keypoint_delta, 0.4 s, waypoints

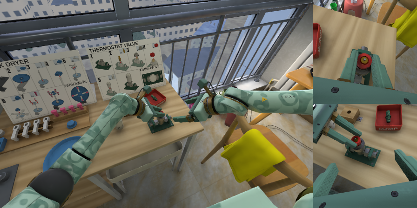R 110 433 361, -60 68 41, 56 -1 83, 105. L 19 489 394, 70 63 33, 43 0 -90, 25. Camera 594, 0 74 67, 100 0 0

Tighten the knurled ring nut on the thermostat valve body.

R500500500500500500500500500 L500501499504502487491501514
